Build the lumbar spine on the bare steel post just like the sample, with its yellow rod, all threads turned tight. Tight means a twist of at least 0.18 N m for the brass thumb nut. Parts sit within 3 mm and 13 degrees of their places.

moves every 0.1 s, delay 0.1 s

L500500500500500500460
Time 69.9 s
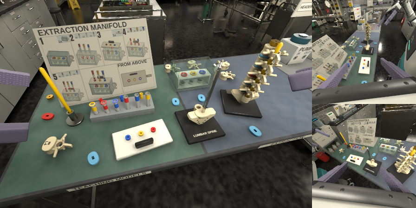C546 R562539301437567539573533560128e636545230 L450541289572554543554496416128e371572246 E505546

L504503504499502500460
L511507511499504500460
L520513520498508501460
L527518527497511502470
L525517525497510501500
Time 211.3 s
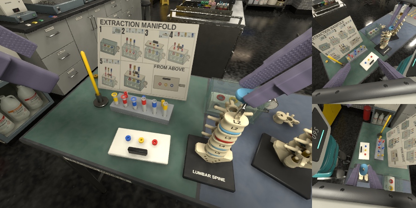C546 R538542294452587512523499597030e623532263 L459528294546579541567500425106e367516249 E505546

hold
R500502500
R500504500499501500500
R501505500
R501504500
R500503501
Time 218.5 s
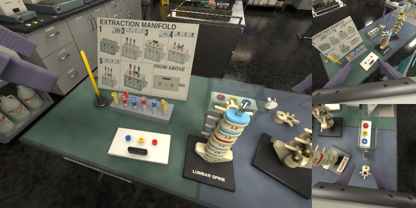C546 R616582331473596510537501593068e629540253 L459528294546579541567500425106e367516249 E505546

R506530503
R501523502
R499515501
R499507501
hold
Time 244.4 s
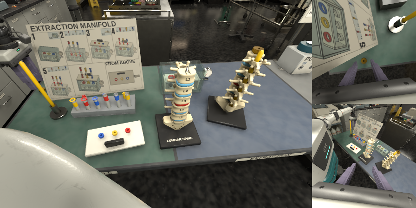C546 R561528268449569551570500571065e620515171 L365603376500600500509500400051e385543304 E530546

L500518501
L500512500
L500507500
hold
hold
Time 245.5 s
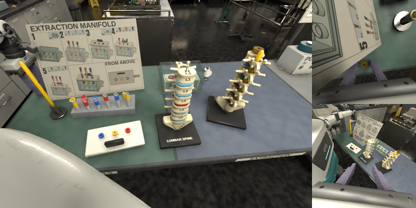C546 R561528268449569551570500571065e620515171 L365611376500600499509499400037e386545304 E530546

L500500500500500500473
hold
L500494500
L500483500
L500468500500499500500
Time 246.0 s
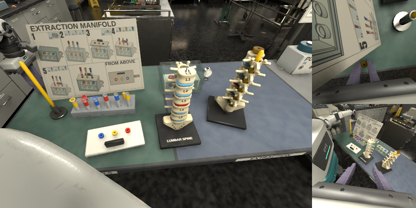C546 R561528268449569551570500571065e620515171 L365609376500600500509499400024e386545304 E530546

L500454500500498500500
L501447500500496501500
L502447500499492501500
L503453500498490500500
L506465500498490500500
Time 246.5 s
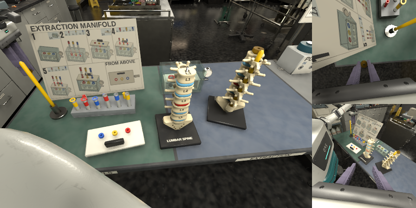C546 R561528268449569551571499571065e620515171 L366584377500600499518499402024e389541309 E530546

Re500501500 L506474500498491501500e510483509
L506477500498491501500e507478504
L508477500499490500500e504477501
L511479500500489500500e500480498
L513482499499489499500e500483495
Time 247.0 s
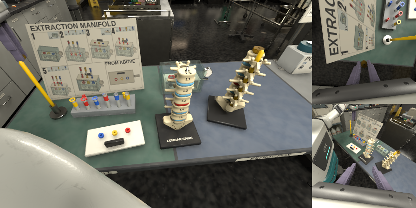C546 R561528268449569551570500571065e620515171 L370569377500600497536497407024e395530314 E530546

L515483499499489499500e501483497
L520483499499488500500e499484494
L524483498499487500500e498485494
L530483498499486499500e499484494
L538483497499483499500e499484494
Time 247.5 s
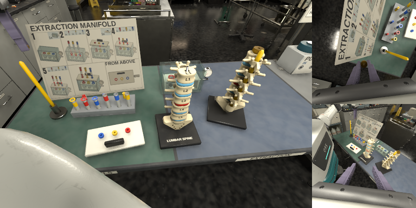C546 R561528268449569551570500571065e620515171 L379560376501600496554496416024e394521311 E530546

L545483496499481500500e500486495
L549484496499481499500e502488497
L552485496499481499500e505489500
L553487496499481499500e507491502
L554488496500482499500e509490505
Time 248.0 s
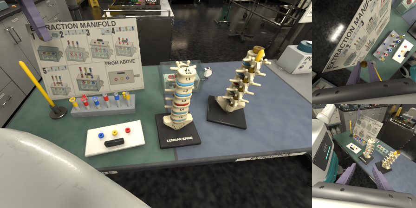C546 R561527268449569551570499571065e620515171 L407550374504600495581494442024e395513309 E530546

L554489495500482499500
L555489494500483499500
L555490494500483499500
L554490494500483500500
L554491492500483500500
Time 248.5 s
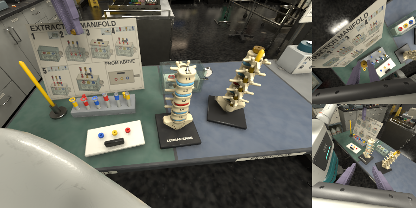C546 R561528268449569551570499571065e620515171 L437544371505600497596494472024e401508311 E530546

L554491491500483499500e520484505
L553492489500483499500
L553492487500483500500
L552492485500483500500
L551492483500483500500
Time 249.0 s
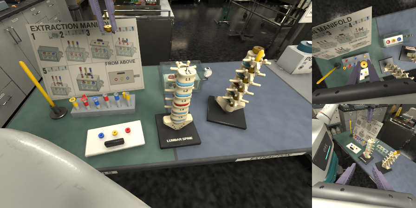C546 R561528268449569551571499571065e620515171 L466540365505600499600495503024e413500315 E530546

L550493480500482500500e526483499
L549493476500482500500e526482497
L547493473500483500500e526484496
L544494470500483500500e525485495
L541495466499484501500e524484492
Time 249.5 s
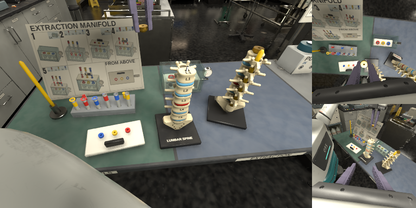C546 R561528268449569551570500571065e620515171 L493536352504600501593496535024e427490314 E530546

L539496462499484501500
L536498458499484501500
L532501458499485501500
L527505460499486501500
L522509467499489501500
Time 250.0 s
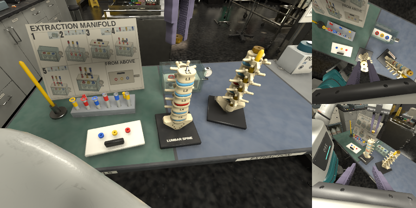C546 R561528268449569551570499571065e620515171 L513535331501600501579499561024e440482309 E530546

L514512479499493501500e509500500
L507512489499496500500
L502511496
L500508499
L500505500
